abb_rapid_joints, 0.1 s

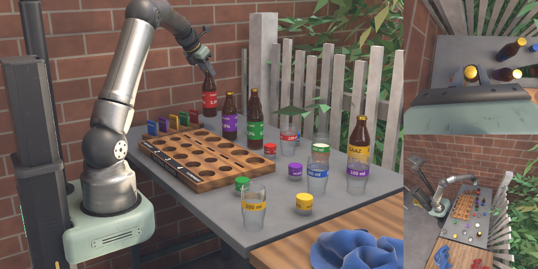R joints -30 29 17 78 -37 51 53, 594 390 241, 57 7 -82, 13 -99 0, 30. Torso joints 413. Base. Camera -235 -1000 522, 47 83 -32, 86 -50 -3
MoveAbsJ [-29.7,28.6,17.4,77.5,-37.2,50.6,53.3], vmax, fine, tool0;
g_MoveTo 30.1;
Set_torso [412.9];
Set_base [0.0,0.0,0.0];

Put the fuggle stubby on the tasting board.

MoveAbsJ [-29.9,21.0,15.6,89.1,-37.8,48.3,59.9], vmax, fine, tool0;
g_MoveTo 19.8;
